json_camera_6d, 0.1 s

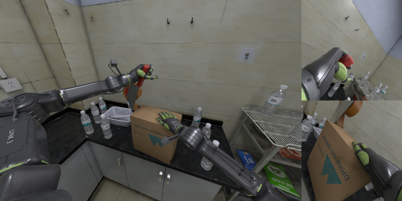R 86 172 587, -16 58 80, -26 -81 53, 29, tips 55 105 73, 27 143 95, 4 154 101, -18 145 96, -40 125 83. L 28 -150 514, 99 9 -9, -13 76 -63, 0, tips 0 -21 121, 19 -36 87, 5 -36 72, -10 -33 66, -22 -32 61. Base. Head 29 28. Camera 1468, 0 -88 -47
{"right": {"position": [0.086, 0.172, 0.587], "rotation": [-0.953, 0.125, -0.276, -0.260, -0.807, 0.530], "gripper": 0.029, "thumb": [0.055, 0.105, 0.073], "index": [0.027, 0.143, 0.095], "middle": [0.004, 0.154, 0.101], "ring": [-0.018, 0.145, 0.096], "little": [-0.040, 0.125, 0.083]}, "left": {"position": [0.028, -0.150, 0.514], "rotation": [-0.017, -0.642, -0.767, -0.126, 0.762, -0.635], "gripper": 0.000, "thumb": [0.000, -0.021, 0.121], "index": [0.019, -0.036, 0.087], "middle": [0.005, -0.036, 0.072], "ring": [-0.010, -0.033, 0.066], "little": [-0.022, -0.032, 0.061]}, "base": [0.000, 0.000, 0.000], "head": [0.498, 0.489]}

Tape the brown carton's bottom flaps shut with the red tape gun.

{"right": {"position": [0.086, 0.183, 0.592], "rotation": [-0.953, 0.136, -0.270, -0.270, -0.784, 0.558], "gripper": 0.029, "thumb": [0.056, 0.103, 0.076], "index": [0.027, 0.141, 0.099], "middle": [0.004, 0.150, 0.105], "ring": [-0.018, 0.143, 0.100], "little": [-0.040, 0.124, 0.084]}, "left": {"position": [0.066, -0.142, 0.497], "rotation": [-0.022, -0.651, -0.759, -0.130, 0.754, -0.643], "gripper": 0.000, "thumb": [0.000, -0.024, 0.121], "index": [0.019, -0.037, 0.086], "middle": [0.007, -0.037, 0.064], "ring": [-0.008, -0.036, 0.057], "little": [-0.020, -0.034, 0.058]}, "base": [0.000, 0.000, 0.000], "head": [0.497, 0.489]}
